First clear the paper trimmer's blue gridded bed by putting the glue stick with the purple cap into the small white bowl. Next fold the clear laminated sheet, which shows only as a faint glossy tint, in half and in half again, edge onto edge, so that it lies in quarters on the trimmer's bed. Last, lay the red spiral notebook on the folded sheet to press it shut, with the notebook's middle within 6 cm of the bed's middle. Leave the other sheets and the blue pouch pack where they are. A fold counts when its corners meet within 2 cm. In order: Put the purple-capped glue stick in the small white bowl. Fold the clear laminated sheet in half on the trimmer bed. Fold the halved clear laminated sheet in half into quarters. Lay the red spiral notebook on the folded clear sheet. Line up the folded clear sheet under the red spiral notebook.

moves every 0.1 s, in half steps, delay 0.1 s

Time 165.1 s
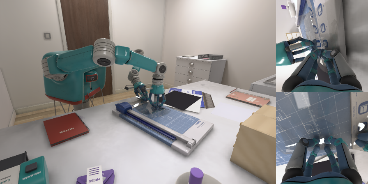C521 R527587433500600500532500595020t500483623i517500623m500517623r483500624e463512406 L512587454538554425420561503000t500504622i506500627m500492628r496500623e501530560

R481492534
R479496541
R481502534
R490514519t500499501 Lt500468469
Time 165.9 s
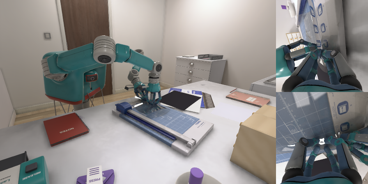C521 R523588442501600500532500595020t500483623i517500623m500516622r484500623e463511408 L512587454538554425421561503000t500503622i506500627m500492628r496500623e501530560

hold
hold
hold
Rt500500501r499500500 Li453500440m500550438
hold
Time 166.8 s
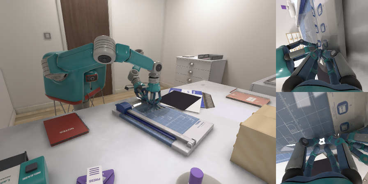C521 R523587442500600500532500595026t500481623i520500623m500520623r480500623e463510408 L512587454537554425420560504000t500503621i505500626m500492627r495500623e501530560

R476476478500494500500t500494500i502500500m500505500r494500500
R463484468500490500500m500499499r498500500
R456492464500488500500t500499500r501500500
R457496461500488500500t500503499i496500498m500495498r503500499
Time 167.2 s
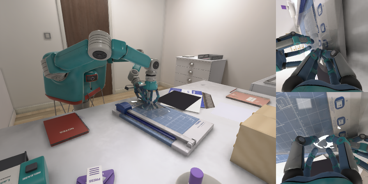C521 R516584436500600500526500597035t500475623i522500623m500523623r476500623e458504400 L512587454538554425420560504000t500503621i505500626m500492627r495500623e501530560

R457498461500488500500t500514494i481500491m500481491r518500492
R456500464500488500500t500522488i470500481m500470482r530500482
R460502468500488500500t500523487i470500479m500470480r531500480
R471506475500492500500t500491505i514500507m500513507r488500506
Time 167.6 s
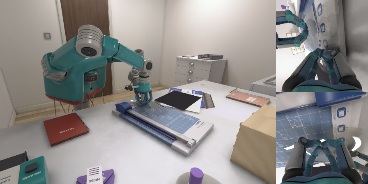C521 R506584428500600500517500599001t500492615i505500614m500506615r494500614e451501390 L512587454538554425420560504000t500503621i505500626m500492627r495500623e501530560

R487514488
R496518495r485500508
R498518501
R498514501
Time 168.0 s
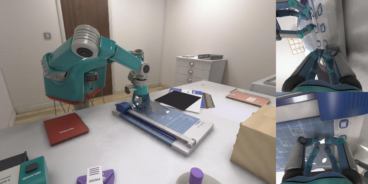C521 R504588426500600500516500599028t500479623i520500623m500520623r480500622e451503389 L512587454538554425420560504000t500503621i505500626m500492627r495500623e501530560

hold
Rm500502501r498500501
Ri503500501
Rt500499501m500503501r497500501
Ri504500501 Lt500471474i455500447m500548445r540500454
R500508500i504500502m500504501 L500500500t500486489i471500473m500532472r524500478
Rt500498501r496500502 L500496500t500507499i500500492m500504491r498500496
Ri505500502 L500494500t500515502i512500497m500490496r487500500
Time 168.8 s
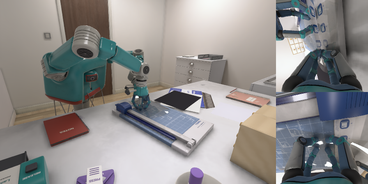C521 R505588426501600500516500599028t500479623i520500622m500520622r480500623e451503389 L512587454538554425420560504000t500504620i506500625m500492626r494500622e501530560

Rm500504502 L501492502t500517503i514500497m500489496r486500500
Rr495500502 L500492503t500515504i514500499m500488498r486500502
Rt500497501i506500502m500505502 L500492503t500506501i508500500m500494500r487500502
L498492501t500503501i502500501m500498501r489500502
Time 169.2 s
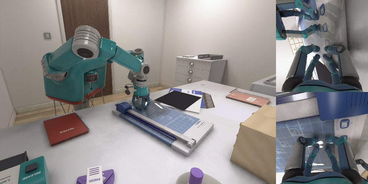C521 R505588426501600500515500599028t500479623i520500622m500520623r480500623e451503389 L512585454537554425420560503025t500519623i519500622m500481622r484500622e501528560

L496494508t500495498i493500498m500507498r503500498
Ri507500503r494500502 L493496519t500484493i479500490m500521490r521500490
Rt500496501m500506502 L488496526t500478488i472500483m500527483r530500483
L485496529t500484491i479500487m500520487r523500487
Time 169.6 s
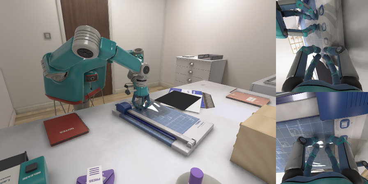C521 R505588426501600500515500599029t500479623i520500623m500521623r479500623e451503389 L510585457537554425420560503003t500509619i507500617m500493618r493500617e501528563

Ri508500503r494500501 L486498533t500491496i489500494m500512493r513500493
R496510495498500501500 L485496538t500494497i492500496m500509495r510500495
Rt500501500m500498501 L490492550500496500500t500495498i494500497m500506497r507500497e497518555
Rt500502500m500492500r503500500 L500490568500492500500t500497499i496500499m500503499r504500499e492516572
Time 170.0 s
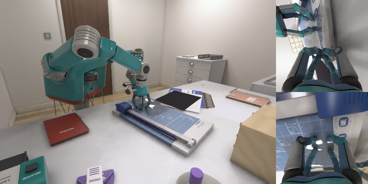C521 R505587427502600502515498599050t500476624i526500625m500539626r474500624e451503389 L507585465538554425420559502004t500510620i508500619m500493618r493500619e500531571

Rt500502499i498500499m500483498r504500499 L510490583500490500500t500499500i498500500m500501500r501500500e486502580
Ri495500498m500469496r504500499 L515486589500488500500t500499500i499500500m500500501r500500501e480504588
Rm500458494r503500499 L516486584500486500500t500500501i500500501m500499501e477508585
Rm500452490 L515490574502488499500i501500501r500500501
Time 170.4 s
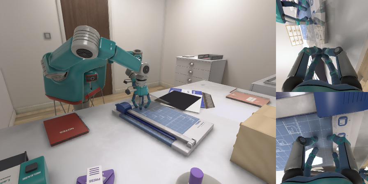C521 R505587427502600503515496599051t500478623i524500624m500542626r477500623e451503388 L510583482544554428420559496006t500510621i509500620m500491621r491500621e497532588

Rm500459487 L507492546502492499500t500501501m500499501
Ri499500500m500478490 L503494516500496500500t500508501i508500502m500492502r491500502
Rm500501501 Li508500502m500492502
Rt500500501m500514507 L500498500t500506501
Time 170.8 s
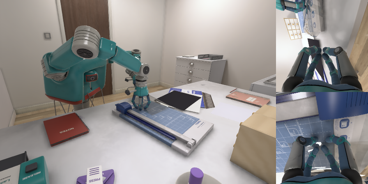C521 R505588426501600501515499599012t500478623i522500623m500504615r479500622e451503389 L511582488546554430420560493017t500516622i514500622m500486622r486500623e494531593

Rm500517508r499500501
Rm500512505
R497500497t500497500i503500500m500509502r496500501 Lr499500500
R499486498m500509501r495500501
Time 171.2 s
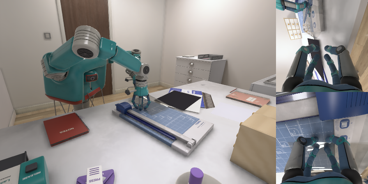C521 R505588426501600500515500599026t500478623i521500623m500518622r479500623e451503389 L511582488546554430420560493022t500518623i517500623m500482623r483500623e494531593

R501476502t500497500m500509501
R505472509t500499500m500507501
R510480515m500503501r501500500
R518490521m500499500r501500500
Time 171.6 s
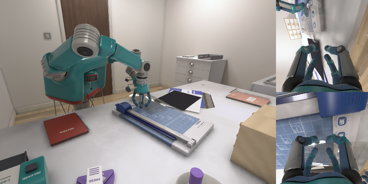C521 R506584428500600500515500599037t500476623i524500623m500526623r475500623e451501390 L511582488546554430420560493022t500518623i517500623m500482623r482500623e494531593

R522498523
R522500523
R515500518
Rm500499500
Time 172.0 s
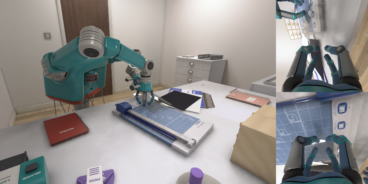C521 R511584432500600500515500599036t500476623i524500623m500525623r476500623e455503395 L511582488546554430420560493022t500518623i517500623m500482623r482500623e494531593

hold
hold
hold
R498480501
R498464501
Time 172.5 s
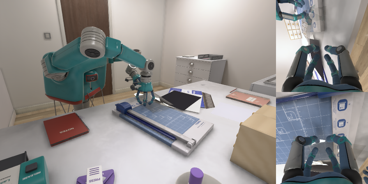C521 R511584432500600500515500599035t500476623i524500623m500524623r476500623e455503395 L511582488546554430420560493022t500518623i517500623m500482623r482500623e494531593

R497458500
R499462498
R500476500
hold
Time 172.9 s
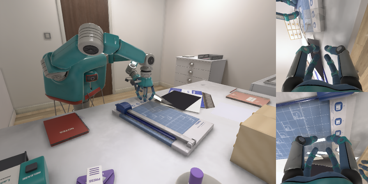C521 R511576432500600500515500599035t500476623i524500623m500524623r476500623e453500395 L511582488546554430420560493022t500518623i517500623m500482623r482500623e494531593

hold
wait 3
R497498503
hold
R498498501
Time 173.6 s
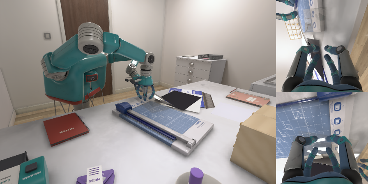C521 R511576433500600500515500599035t500476623i524500623m500524623r476500623e453500395 L511582488546554430420560493022t500518623i517500623m500482623r482500623e494531593

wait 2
R498504501 L500498500492492512500t500508500i509500500m500491500r491500500
R498514501500500503500 L500498500484482524500t500517500i517500500m500483500r483500500
R500524500498500504500 L498496501479474534500t500518500i518500500m500482500r482500500
R500532500497500503500 L497496500474470540500t500512500
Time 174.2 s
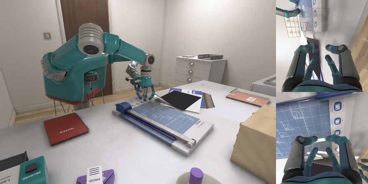C521 R511578433499600500515500599035t500476623i524500623m500524623r476500623e455501396 L511582488546554430415548481042t500529623i527500623m500473623r473500623e494535594

R497538500497500503500 L497498500471466546500
R497536500497500503500e513514512 L500498500467460551500e497538505
R498528501497500503500 L500496500461456556500
R500516500498498501500 L498496501459454560500
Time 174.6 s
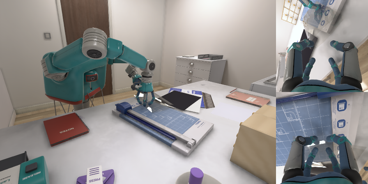C521 R511587433497600497515503599035t500476623i524500623m500524623r476500623e457505398 L511582488546554430414507449060t500537623i536500623m500464623r464500623e493544596

R505508493500490500500 L498496501458452564500
R510502487500480500500 L499498498456448569500e490554503
R513502481498472501500 L500498500456448569500
R514502483498468501500m500500501 L500496500454448570500
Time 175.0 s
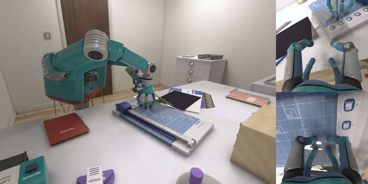C521 R513588431497600497505503600035t500476623i524500623m500524623r476500623e458507397 L511582488546554430450451429060t500537623i536500623m500463623r463500623e491556597

R514502483500468500500 L500498500454448570500
R516502484500466500500 L500498500455448567500
R514502486498464501500 L498496501458450564500e480560488
R514502488498462501500 L498496501459452563500
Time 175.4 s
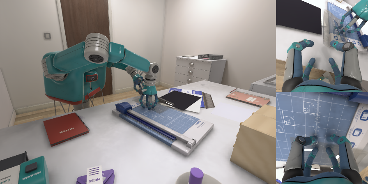C521 R516588428498600496480503598035t500476623i524500623m500524623r477500623e458510396 L511582488546554429512417445060t500537623i537500623m500463623r463500623e486570595

R514502491500462500500 L500498500461454559500
R510502494499464498500 L500498500464458554500
R510502497499466498500m500499500 L499496498469464547500e480540483
R510502499500468500500r499500500 L497498500472468542500
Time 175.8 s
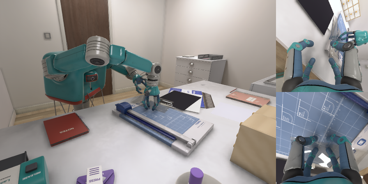C521 R519588426499600496454503589035t500476623i524500623m500524623r477500623e459512396 L511582488546554430561423481060t500537623i537500623m500463623r463500623e481582591

R507502499498472501500 L500498500477472535500
R506502500497476500500m500500501 L498498501482478528500
R503502500499484498500 L500496500490488516500
hold
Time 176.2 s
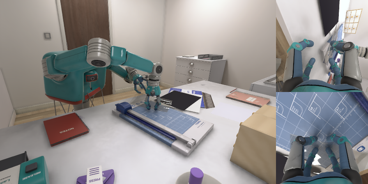C521 R521588426500600495438504578034t500476623i524500623m500523623r477500623e460513397 L511582488546554430580440506060t500537623i537500623m500463623r463500623e478587588

Rm500501501
L497498500
R498502501500498500500m500502501r499500501
R501502504500490500500
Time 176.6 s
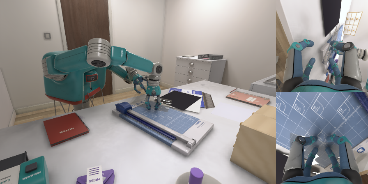C521 R521588426500600495436504577033t500476623i524500623m500522623r476500623e460513397 L511582488546554430580440507060t500537623i537500623m500463623r463500623e478587588

R505502509498480501500m500503501
R505502512498474501500
R504502515500472500500
R506502516500470500500m500503501
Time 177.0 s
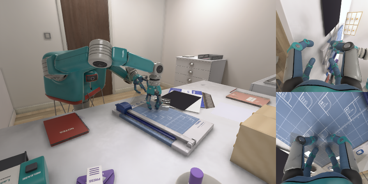C521 R523588429500600495424503565034t500476623i524500623m500523623r477500623e461514399 L511582488546554430580440507060t500537623i537500623m500463623r463500623e478587588

R506502516499468498500r498500501 L500498500498500501500
R504502517499466498500
R503502519500464500500r497500501
R502502521500464500500
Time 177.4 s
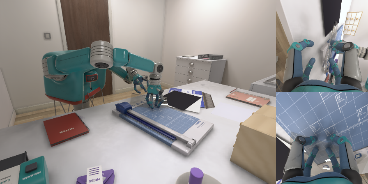C521 R524588432502600496410504544034t500476623i524500623m500523623r477500623e462515401 L511582488546554430580441507060t500537623i537500623m500463623r463500623e478587588

R502502521500464500500m500503501
R500502521500464500500
R497502521500464500500
R495502522500466500500m500504502
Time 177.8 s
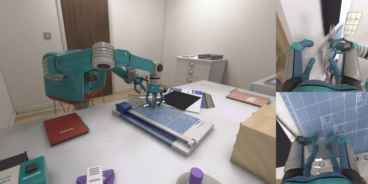C521 R525588437503600497402504518034t500476623i524500623m500523623r477500623e463516402 L511582488546554430580441507060t500537623i537500623m500463623r463500623e478587588

R495502522499468498500r496500501
R494502521499468498500
R493502519500470500500
R493502519498472501500
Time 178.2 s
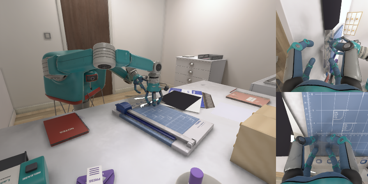C521 R524588441504600497400504495034t500476623i524500623m500523623r476500623e463517403 L511582488546554430580441507060t500537623i537500623m500463623r463500623e478587588

R493502516498476501500
R495502512500486500500m500505501 L498496501
hold
hold
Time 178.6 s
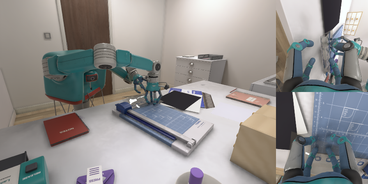C521 R523588444504600497401504484034t500476623i524500623m500523623r477500623e464517404 L511582488546554430580441507060t500537623i537500623m500463623r463500623e478587588

R497502500m500505502
hold
Rr496500501
hold
L496498498
L487504490500498500500
L475510479500494500500
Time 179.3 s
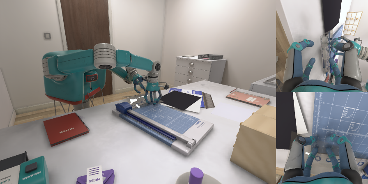C521 R523588444504600497401504484034t500476623i524500623m500523623r476500623e464517404 L510583487546554430580441507060t500537623i537500623m500463623r463500623e478588587

L468512475500492500500
Rm500506502 L467514473500494500500
L478510471500496500500
L493506470500496500500
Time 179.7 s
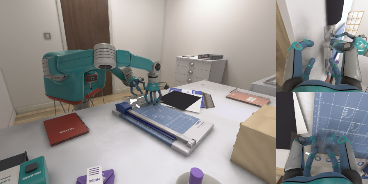C521 R523588444504600497401504484034t500476623i524500623m500523623r476500623e464517404 L504586481550554432580441511060t500537623i537500623m500463623r463500623e476593579

L505502472
L512500474
Rr497500501 L518498475
L518498475
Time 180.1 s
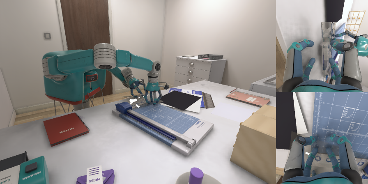C521 R523588444504600497401504484034t500476623i524500623m500523623r476500623e464517404 L506587475550554433580441512060t500537623i537500623m500463623r463500623e477593573

L516498476
L515498477e513490484
L510498487
hold
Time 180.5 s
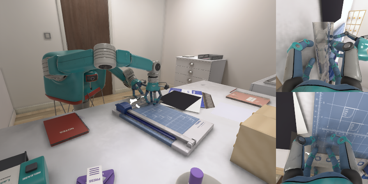C521 R523588444504600497401504484034t500476623i524500623m500523623r476500623e464517404 L510587470550554433580441512060t500537623i537500623m500463623r463500623e479591569

hold
Rm500507502 Lt500495500i496500500m500504500r504500500
Li495500500m500505500r505500500
Rr498500501 Lt500494500m500505500r505500500
Lt500494500i495500500m500505500r505500500
Lt500494500i495500500m500505500r505500500
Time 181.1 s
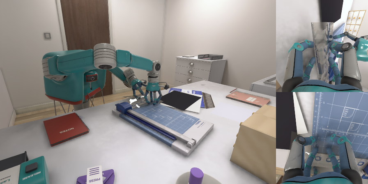C521 R523588444504600497401504484035t500476623i524500623m500524623r476500623e464517404 L510587470550554433580441512050t500531623i532500623m500468623r468500623e479591570

Lt500494500i495500500m500505500r505500500
Lt500494500i495500500m500505500r505500500
Lt500494500i495500500m500505500r505500500
Lt500494500i495500500m500505500r505500500
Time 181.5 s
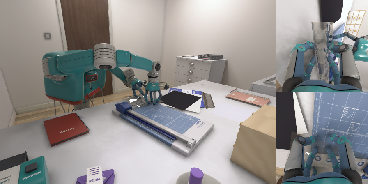C521 R523588444504600497401504484035t500476623i524500623m500524623r476500623e464517404 L510587470550554433580441512037t500524623i527500623m500473623r473500623e479591570

Lt500494500i495500500m500505500r505500500
Lt500494500i495500500m500505500r505500500
Lt500494500i495500500m500505500r505500500
Rm500507502 Lt500494500i495500500m500505500r505500500
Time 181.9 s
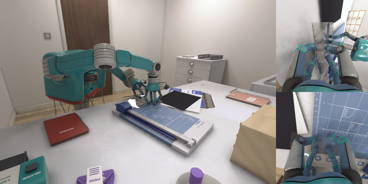C521 R523588444504600497401504484035t500476623i524500623m500524623r476500623e464517404 L510587470550554433580441512026t500517624i522500623m500478623r478500623e479591570

Rm500507503r498500502 Lt500494500i494500500m500506500r506500500
Lt500494500i494500500m500506500r506500500
Lt500493499i494500499m500506499r506500499
Rr498500501 Lt500493499i493500499m500506499r506500499
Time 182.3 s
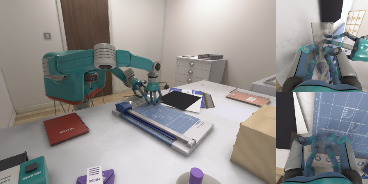C521 R523588444504600497401504484034t500476623i524500623m500524624r476500624e464517404 L510587470550554433580441512014t500511624i517500624m500483624r484500624e479591570

Lt500493499i493500500m500506500r506500500
Lt500493499i494500500m500506500
Rr498500500 Lt500493499i493500499m500506500r505500500
Lt500498499i492500499m500508499r506500500
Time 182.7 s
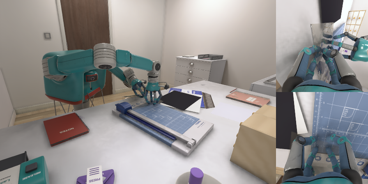C521 R523588443504600497401504484034t500476623i524500623m500523624r476500624e464517404 L510587470551554433580441512006t500507625i513500625m500487625r490500624e479591570

Rm500507501 Lt500498498i491500498m500509498r506500499
Li496500498m500510499r507500500
Lm500510500r509500501
Rm500507502 Lm500505497
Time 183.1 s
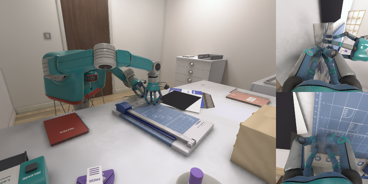C521 R523588443504600497401504484035t500476623i524500623m500524623r476500623e464517404 L510587470550554433580441512005t500508625i512500625m500489627r492500625e479591570

Lt500483490i475500485m500527481r523500483
Lt500471477i459500465m500542458r538500458
Lt500465465i453500446m500548438r543500436
Lt500466467i455500447m500548440r543500441
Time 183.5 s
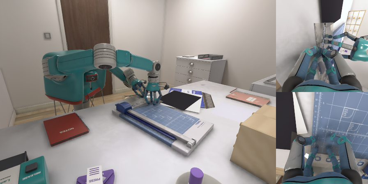C521 R523588443504600497401504484035t500476623i524500623m500524623r476500623e464517404 L510587470551554433580441512002t500505623i509500624m500490626r495500625e479591570

Li455500448m500548441r542500444
Lt500467468
hold
Rm500505501 Li455500448
